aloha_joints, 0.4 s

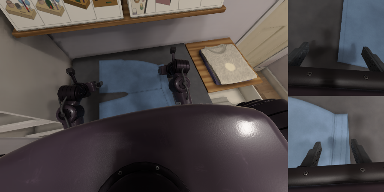R joints -13 1 -5 128 17 -79 -13, 475 -221 249, 57 0 -82, 1 -100 0, 61. L joints -21 -1 5 132 -14 -72 10, 457 234 254, 64 0 -77, 0 -100 0, 110. Torso joints 731. Base. Camera 109 -12 775, 38 -8 -92, -20 -98 0
[-0.362, -0.016, 0.095, 2.312, -0.242, -1.251, 0.173, 1.00, -0.235, 0.010, -0.086, 2.228, 0.297, -1.375, -0.233, 0.55, 0.731, 0.000, 0.000, 0.000]

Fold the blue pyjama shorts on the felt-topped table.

[-0.211, 0.053, 0.014, 2.165, -0.183, -1.302, 0.206, 0.88, -0.146, 0.023, -0.087, 2.147, 0.298, -1.441, -0.221, 0.55, 0.731, 0.000, 0.000, 0.000]
